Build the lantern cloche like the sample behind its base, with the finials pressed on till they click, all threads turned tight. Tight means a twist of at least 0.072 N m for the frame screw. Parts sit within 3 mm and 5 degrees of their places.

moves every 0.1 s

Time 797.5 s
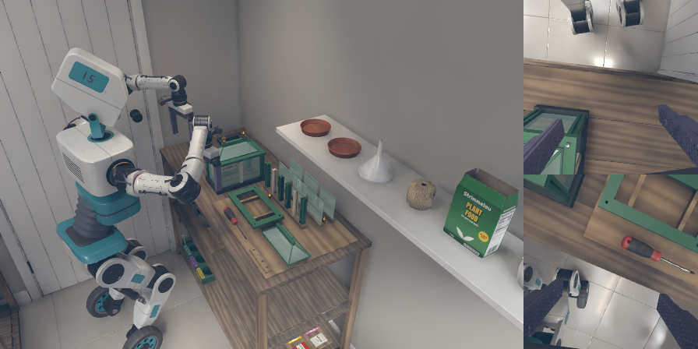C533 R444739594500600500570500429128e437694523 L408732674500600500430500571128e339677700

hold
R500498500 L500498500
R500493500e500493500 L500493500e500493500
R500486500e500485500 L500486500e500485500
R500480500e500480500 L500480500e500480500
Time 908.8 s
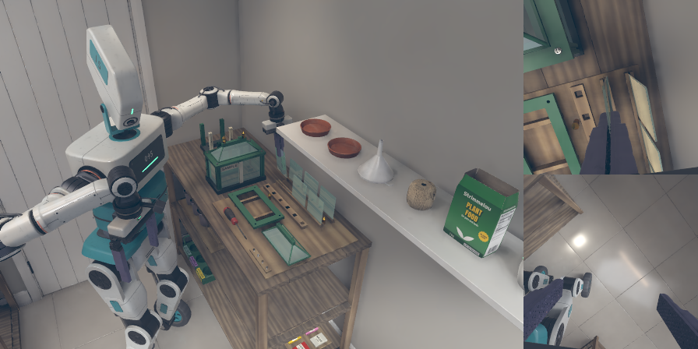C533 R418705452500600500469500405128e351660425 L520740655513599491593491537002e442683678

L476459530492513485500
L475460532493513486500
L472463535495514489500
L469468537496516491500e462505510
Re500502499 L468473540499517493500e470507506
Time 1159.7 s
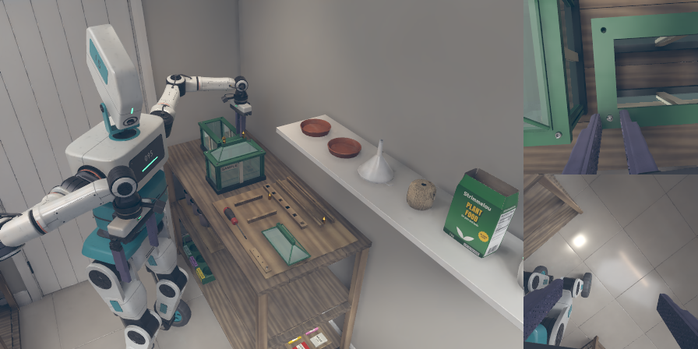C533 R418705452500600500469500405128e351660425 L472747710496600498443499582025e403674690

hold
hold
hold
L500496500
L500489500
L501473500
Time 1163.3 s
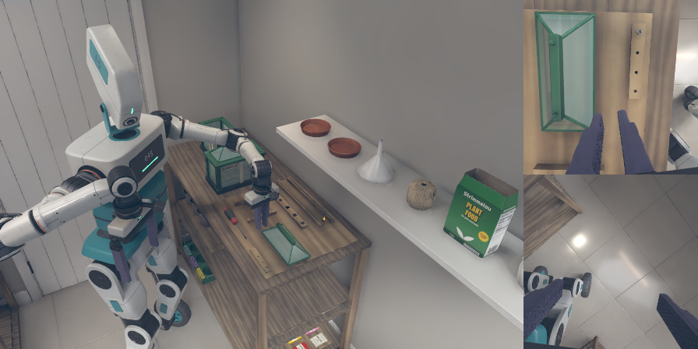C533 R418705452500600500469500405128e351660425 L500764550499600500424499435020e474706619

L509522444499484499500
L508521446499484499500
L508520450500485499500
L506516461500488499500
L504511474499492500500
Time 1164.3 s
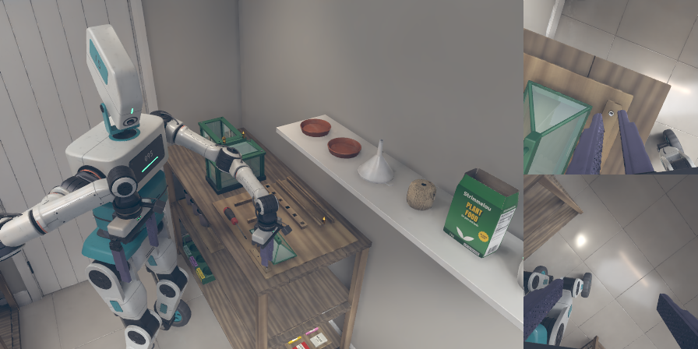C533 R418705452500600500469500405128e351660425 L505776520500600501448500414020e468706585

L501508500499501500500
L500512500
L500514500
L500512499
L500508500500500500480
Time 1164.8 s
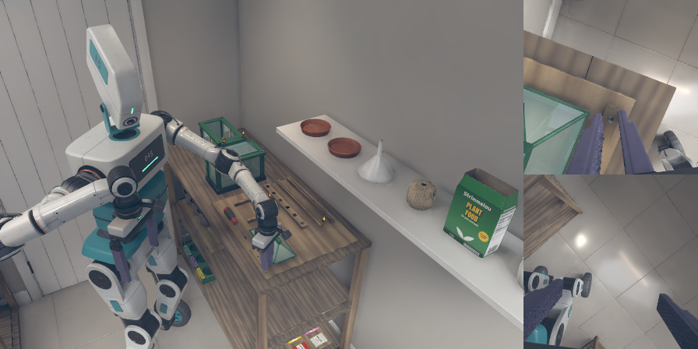C533 R418705452500600500469500405128e351660425 L505782519500600500448500415020e467708584

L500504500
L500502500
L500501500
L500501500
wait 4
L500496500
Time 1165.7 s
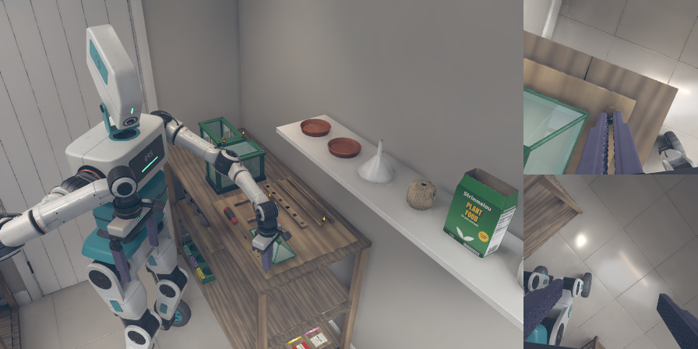C533 R418705452500600500469500405128e351660425 L505783519500600500448500415008e467709584

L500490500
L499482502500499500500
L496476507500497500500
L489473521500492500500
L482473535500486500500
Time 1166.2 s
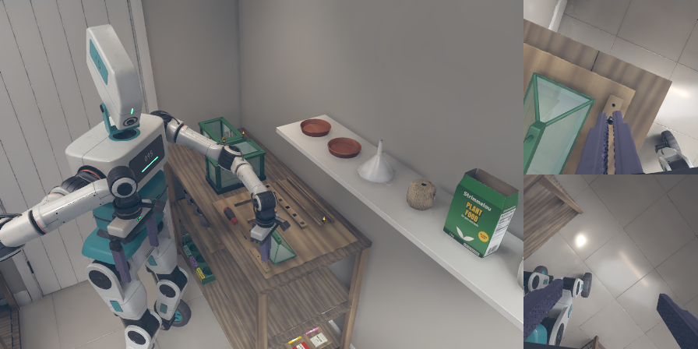C533 R418705451500600500469500405128e351660425 L503772524501600499453500412008e471707592

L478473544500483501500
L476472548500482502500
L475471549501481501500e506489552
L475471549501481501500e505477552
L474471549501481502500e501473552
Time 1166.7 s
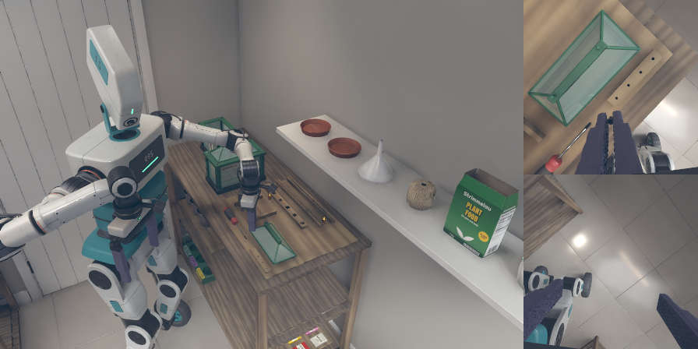C533 R418705452500600500469500405128e351660425 L490757549502600499485499401008e474703622

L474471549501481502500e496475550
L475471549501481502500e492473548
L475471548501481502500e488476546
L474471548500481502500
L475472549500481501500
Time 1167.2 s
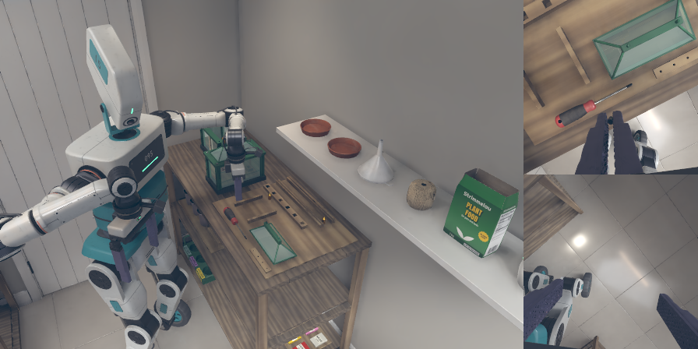C533 R418705452500600500469500405128e351660425 L476741575501600499520498402008e468691649

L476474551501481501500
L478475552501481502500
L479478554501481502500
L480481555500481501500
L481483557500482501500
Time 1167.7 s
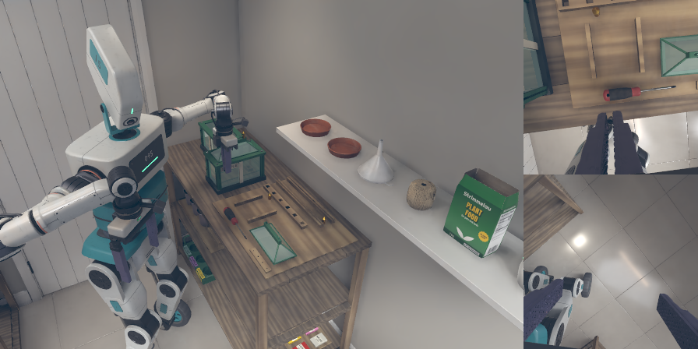C533 R418705452500600500469500405128e351660425 L464728604501600499553498415008e447684674

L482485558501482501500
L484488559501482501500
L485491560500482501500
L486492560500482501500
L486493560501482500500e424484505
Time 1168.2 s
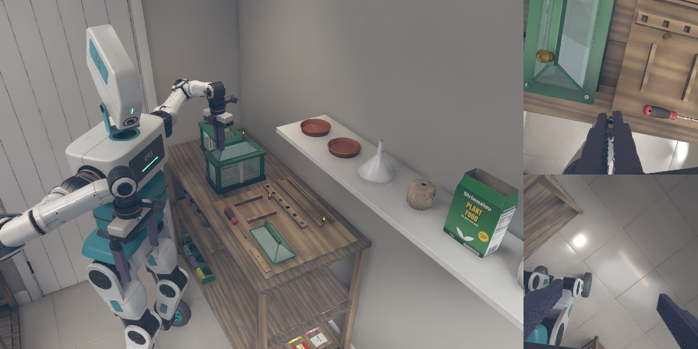C533 R418705452500600500469500405128e351660425 L454722636500600499579499438008e406678690

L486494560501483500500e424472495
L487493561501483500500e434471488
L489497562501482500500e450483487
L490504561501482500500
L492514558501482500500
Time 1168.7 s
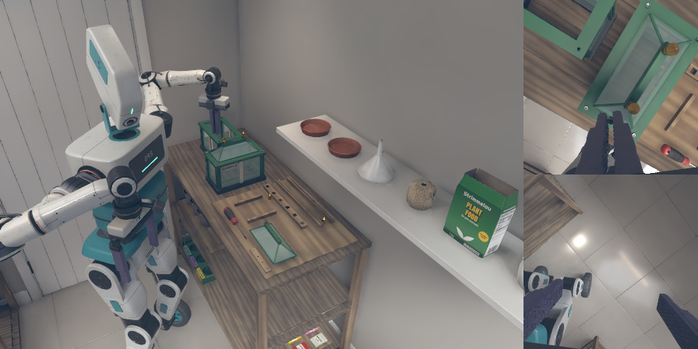C533 R418705452500600500469500405128e351660425 L447721669500600499595499468008e375668685

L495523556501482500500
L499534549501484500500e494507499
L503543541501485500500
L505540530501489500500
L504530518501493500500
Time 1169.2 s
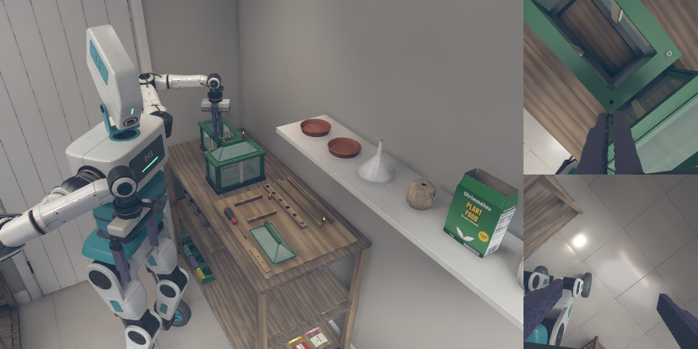C533 R418705452500600500469500405128e351660425 L446739694500600499600500496008e371670684

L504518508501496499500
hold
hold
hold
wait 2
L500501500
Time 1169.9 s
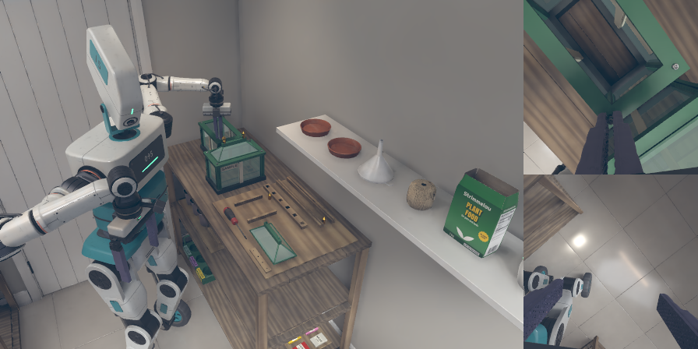C533 R418705452500600500469500405128e351660425 L447743696501600500600499499008e372670684

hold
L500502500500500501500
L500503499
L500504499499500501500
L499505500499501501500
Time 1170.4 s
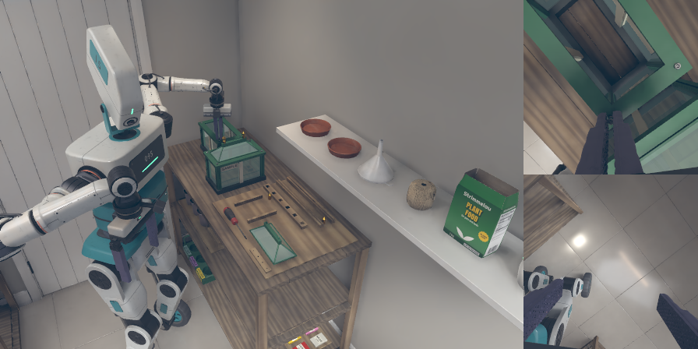C533 R418705452500600500469500405128e351660425 L447744696500600499600500499008e373671685

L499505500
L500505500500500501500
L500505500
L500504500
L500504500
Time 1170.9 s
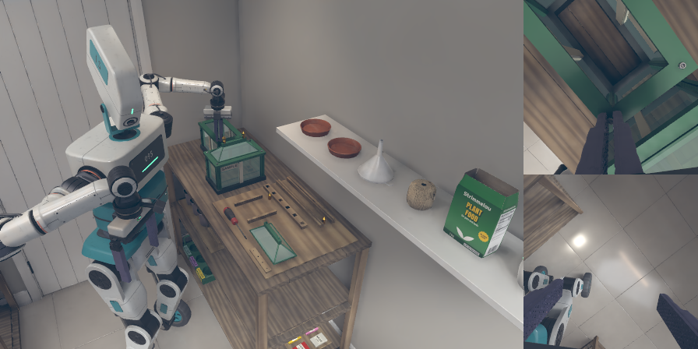C533 R418705452500600500469500405128e351660425 L446747696498600499600502499008e374671685

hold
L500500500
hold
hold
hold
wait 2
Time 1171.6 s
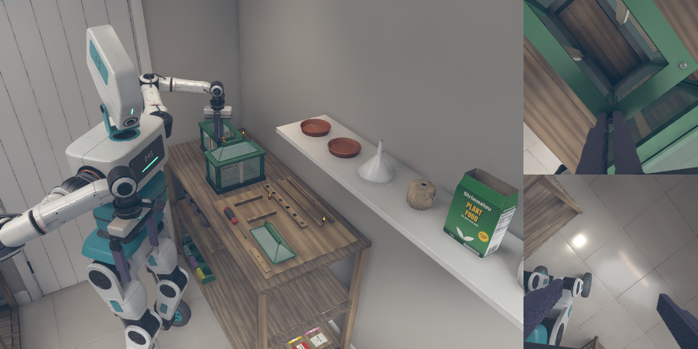C533 R418705452500600500469500405128e351660425 L446747696498600499600502499008e374671685

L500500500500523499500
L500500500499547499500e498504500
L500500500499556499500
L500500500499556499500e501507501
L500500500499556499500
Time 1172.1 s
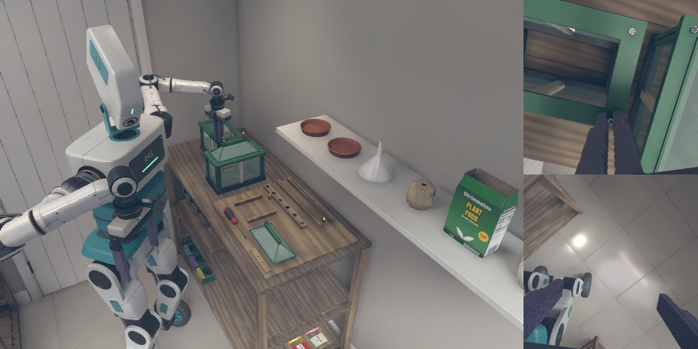C533 R418705452500600500469500405128e351660425 L446747696499600499571500429008e373672685

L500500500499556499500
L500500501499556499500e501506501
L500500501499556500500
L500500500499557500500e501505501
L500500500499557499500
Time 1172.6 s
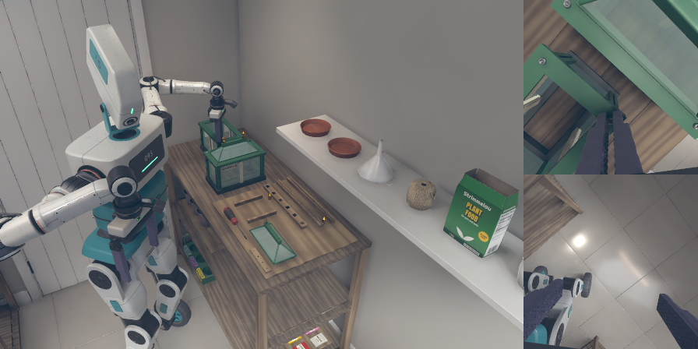C533 R418705452500600500469500405128e351660425 L446747696498600499472498404008e373675685

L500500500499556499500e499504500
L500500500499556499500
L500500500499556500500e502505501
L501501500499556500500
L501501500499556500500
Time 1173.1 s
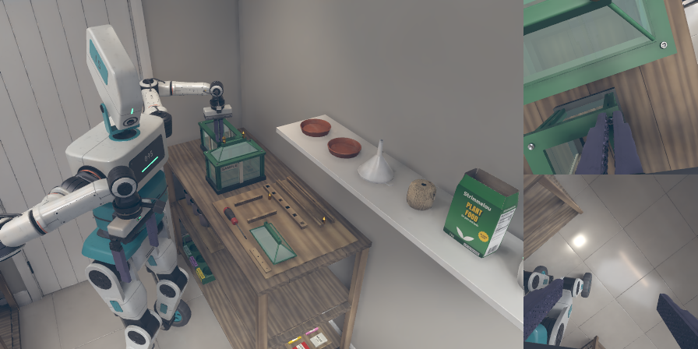C533 R418705452500600500469500405128e351660425 L447747696499600499403498477008e373677686

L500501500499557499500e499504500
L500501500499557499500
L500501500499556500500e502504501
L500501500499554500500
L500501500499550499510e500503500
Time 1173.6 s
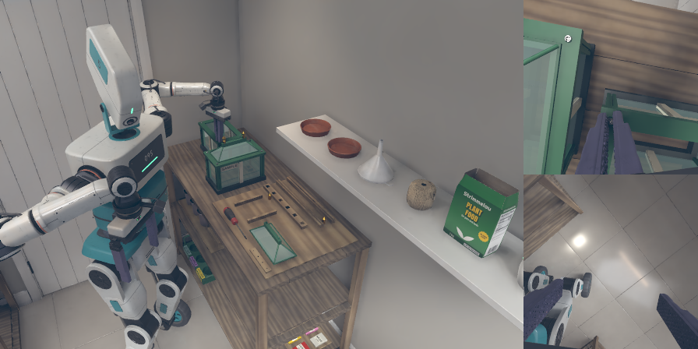C533 R418705452500600500469500405128e351660425 L447747696498600498432500574008e373678686

L500501500500532499500
L500501500500513500500
hold
L500501500500501500500
L500500500
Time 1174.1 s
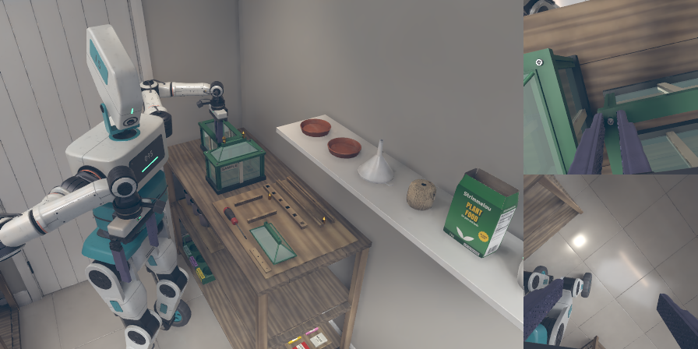C533 R418705452500600500469500405128e351660425 L447748696499600499458501591018e373679686

hold
hold
hold
L500500500500477501500
L500500500500454501500e500498500
L500500500501446500500
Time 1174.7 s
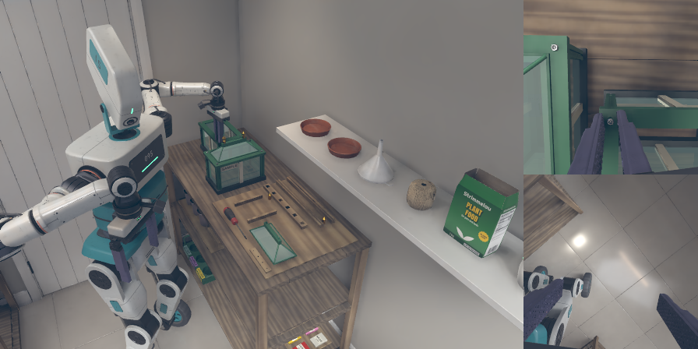C533 R418705452500600500469500405128e351660425 L447748696498600498430500571018e373678686

L500500501501446500500e500501500
L500500500501446501500
L500500500501446501500
L500500500501446501500e501499500
L500500500501446500500
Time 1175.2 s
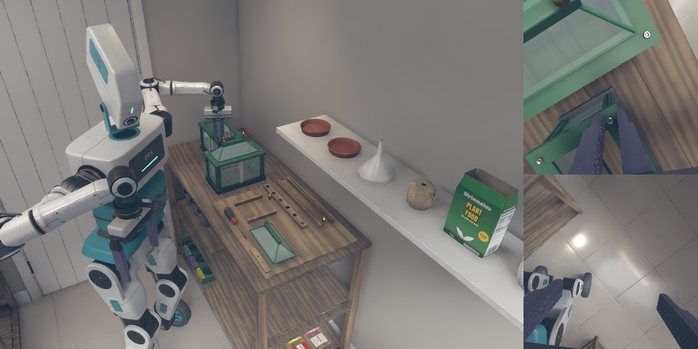C533 R418705452500600500469500405128e351660425 L447748696498600499403498477018e374677686

L500500500501446500500
L500500500501445500500e498495499
L500500500500445500500
L500500500500446501500e500499500
L500500500501446501500
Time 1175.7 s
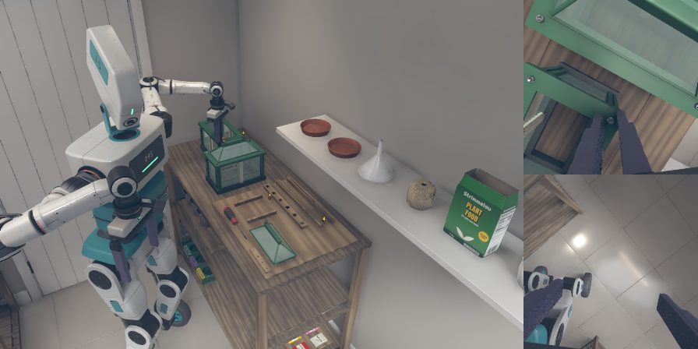C533 R418705452500600500469500405128e351660425 L446748696498600498469498405018e373675685

L500500500501446501500e501497500
L499500500501446500500
L500500500501446500500e498496499
L500500500501446501500
L500500500501446501500e501497500
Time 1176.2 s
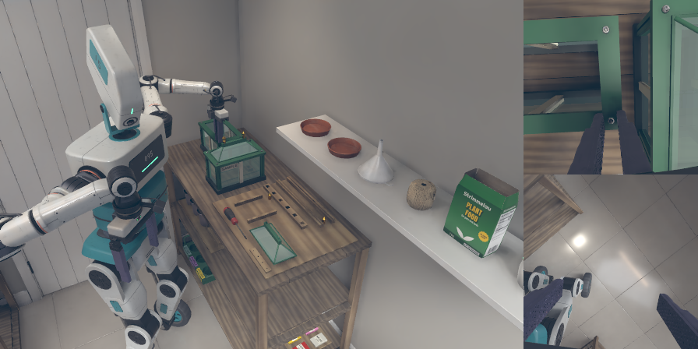C533 R418705452500600500469500405128e351660425 L446747696499600499565500424018e374672685

L500500499501446501500
L500500499501445501500e501498500
L500500500501445500500
L500500500501446500500
L500500500501448501500e502496500
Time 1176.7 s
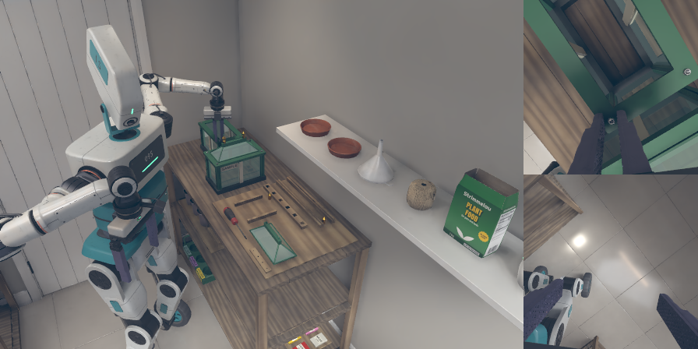C533 R418705452500600500469500405128e351660425 L446748696499600499598501517018e374670685

L501500500500452501482
L501500500500469500500
L500500500500487500500
hold
hold
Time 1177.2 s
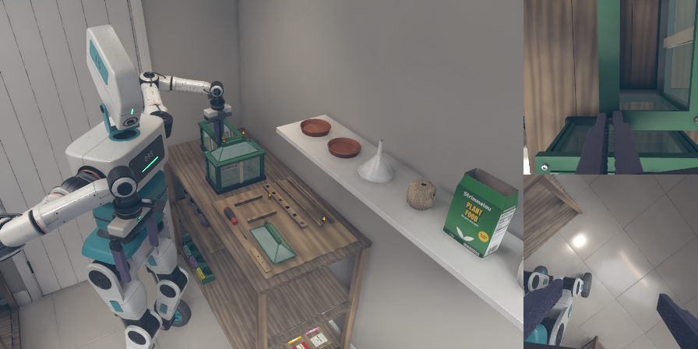C533 R418705452500600500469500405128e351660425 L447748696499600498579502561008e374669685

hold
hold
L500500500500523500500
L500500500500545499500e500506501
L500500500499553499500
L499500500499554499500e497506500
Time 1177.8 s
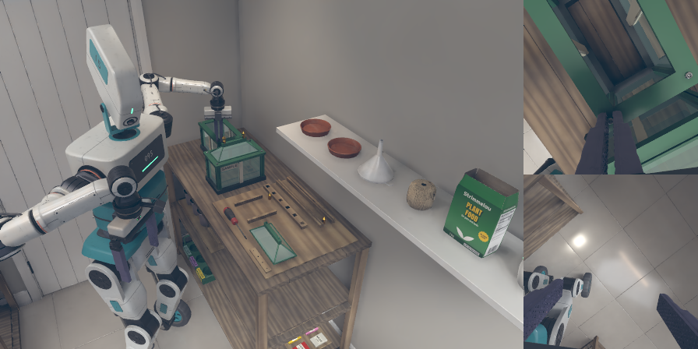C533 R418705452500600500469500405128e351660425 L447748696498600498600502502008e374670685

L499500500499554499500
L500500501499554499500e498505500
L500500501499554499500
L500500500500554499500e501507501
L500500500500554499500
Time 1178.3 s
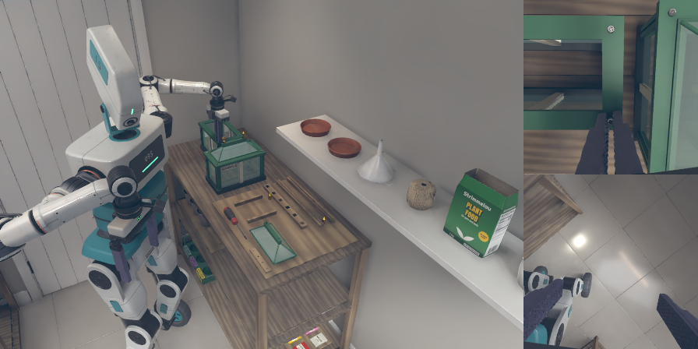C533 R418705452500600500469500405128e351660425 L446748696499600499553500416008e373673685

L500500500499554500500
L500500500499554500500e501506501
L500500500499554499500
L500500500498554499500
L500500500499555500500e502505501
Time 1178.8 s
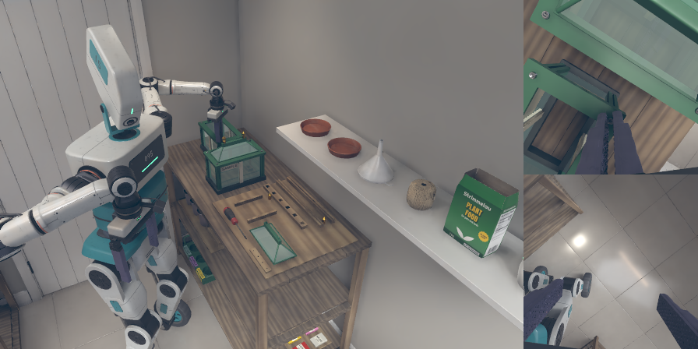C533 R418705452500600500469500405128e351660425 L446748696499600499456498410008e373675685

L500500500499555500500
L500500500499554499500
L500500500499554499500e499503500
L500500500499554500500
L500500500499554500500e502504501
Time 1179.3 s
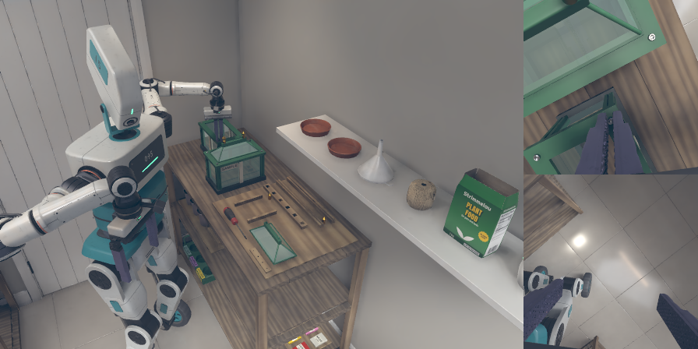C533 R418705452500600500469500405128e351660425 L447748696499600499400499492008e373677685

L500500500499554500500
L500500500499554499500e500502500
L500500500499554499500
L500500500500553500500e502505501
L500500500500548500510
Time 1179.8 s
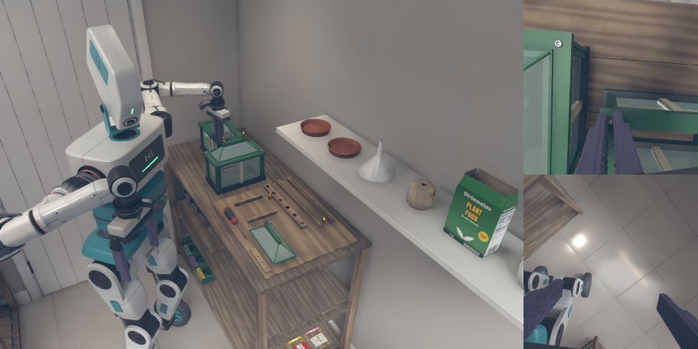C533 R418705452500600500469500405128e351660425 L447748696499600499440500580008e373678686

L500500500499531500500
L500500500500513500500
hold
L500500500500500500500
hold
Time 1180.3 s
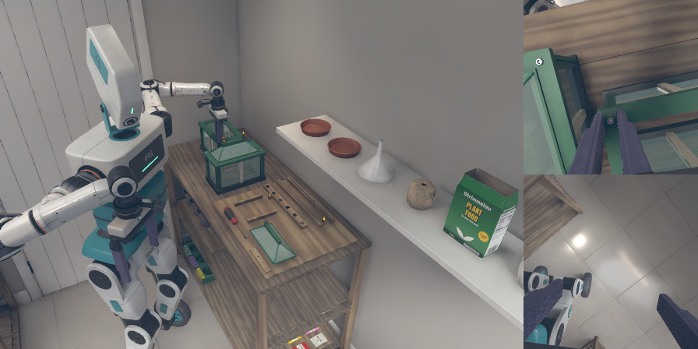C533 R418705452500600500469500405128e351660425 L447748696499600499457500590018e373678686

hold
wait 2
L500500500500477500500e501500500
L500500500501455500500
L500500500501447501500e500499500
L500499500500446501500
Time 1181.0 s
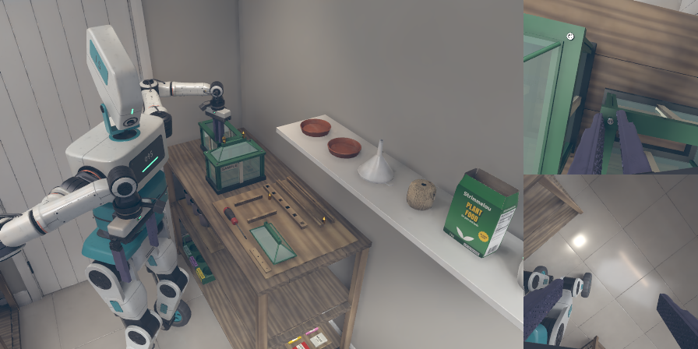C533 R418705452500600500469500405128e351660425 L447748696498600499417499555018e373678686

L500500500500446500500e501500500
L500500500501446500500
L500500500501446501500
L499500500501446501500e501498500
L500500500501446501500
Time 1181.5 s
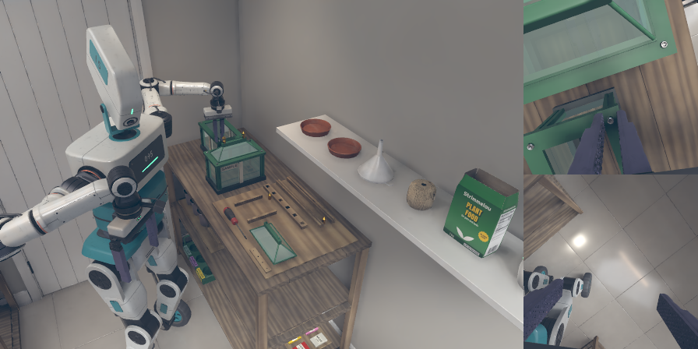C533 R418705452500600500469500405128e351660425 L446748696498600499409498458018e373676686

L500500500501446500500e498498499
L500500500501446500500
L500500500501446500500e501498500
L500500500501446501500
L500500500500446501500e500497500
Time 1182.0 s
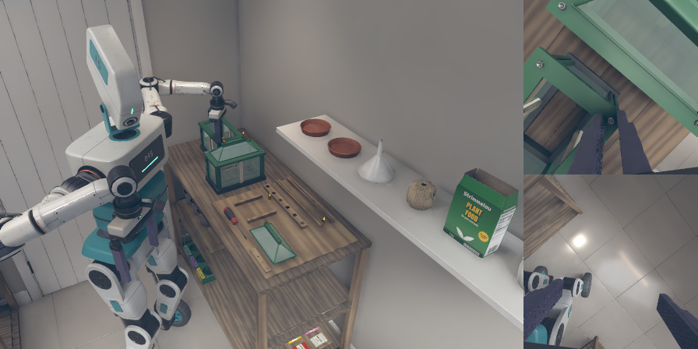C533 R418705452500600500469500405128e351660425 L446748696498600499489499401018e373674685

L500500500501446500500
L500499500501446500500e499497499
L500499499501446501500
L500500500501446501500e501496500
L500501500501446501500
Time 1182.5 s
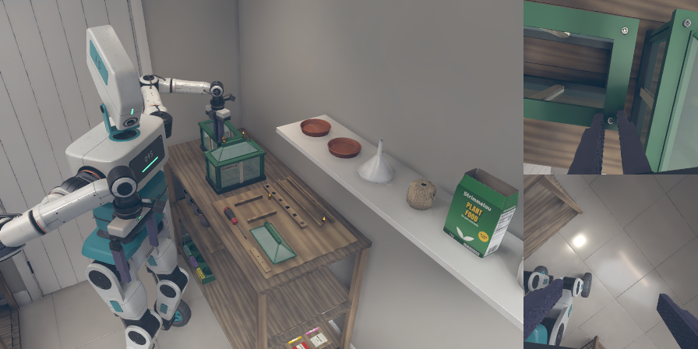C533 R418705452500600500469500405128e351660425 L447747696498600499579501439018e374672685

L500500500501446500500e499496499
L500500500501446500500
L500500500501446501500e502496500
L500500500500447501500
L500500500500452500482e502498500
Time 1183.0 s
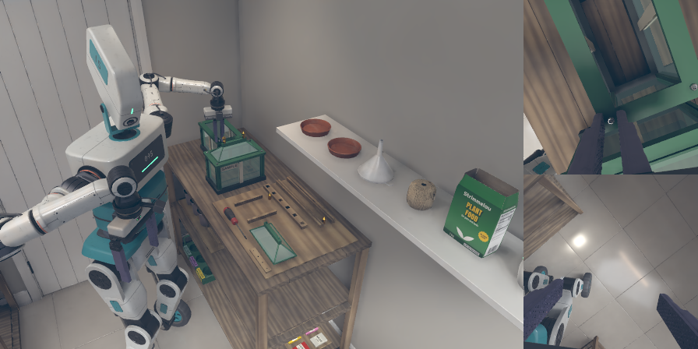C533 R418705452500600500469500405128e351660425 L447748696498600498593502535018e374670685

L500500500501469500500
L500500500501487500500
hold
hold
hold
hold
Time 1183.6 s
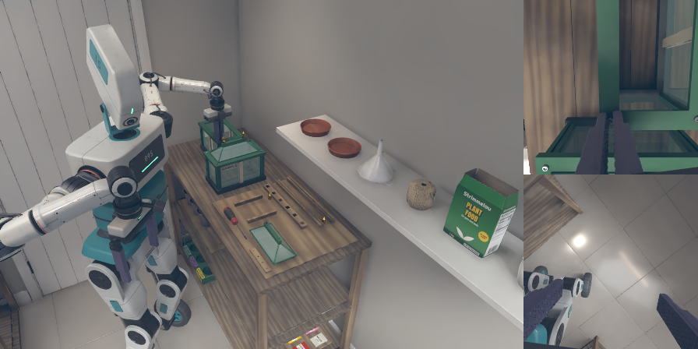C533 R418705452500600500469500405128e351660425 L447748696499600499580502561008e374669685

L500500500499523500500
L500500500499545500500e500505501
L500500500499553499500
L500500500499554499500e498505500
L500500500499554499500
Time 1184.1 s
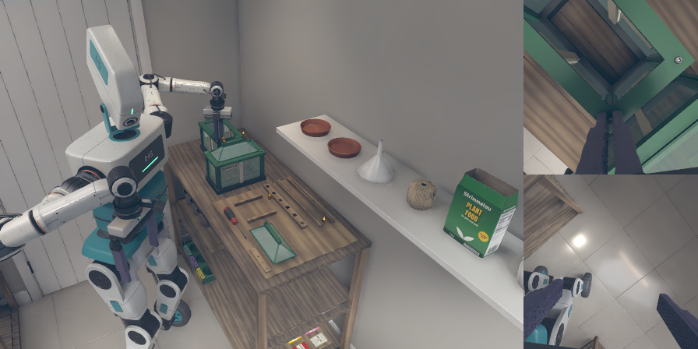C533 R418705452500600500469500405128e351660425 L447748696499600498598501481008e374671685

L500500500500554499500e500507501
L500500500500554499500
L500500500499554499500e498504500
L499500500499554500500
L500500500499554500500e501506501
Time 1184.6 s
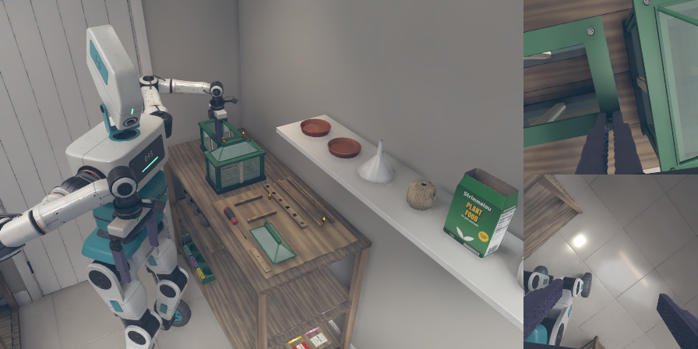C533 R418705452500600500469500405128e351660425 L446748696498600499535500406008e373673685

L500500500499555499500
L500500500499554499500e499505500
L500500500499554500500
L500500500499554500500e502505501
L500500500499554500500
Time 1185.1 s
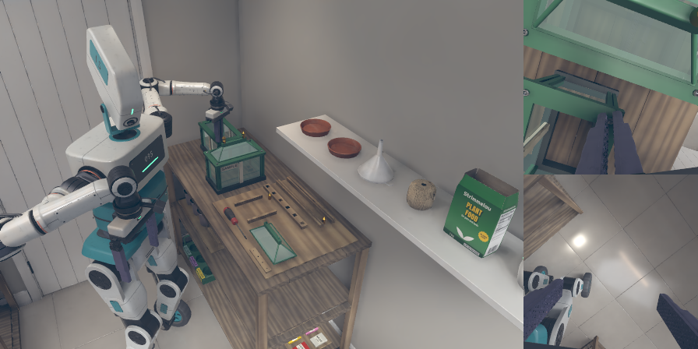C533 R418705452500600500469500405128e351660425 L446748696499600499438498422008e373676685

L500500500499554499500
L500500500499554499500e499504500
L500500500499554500500
L500500500499555500500e503503501
L500500500499555500500
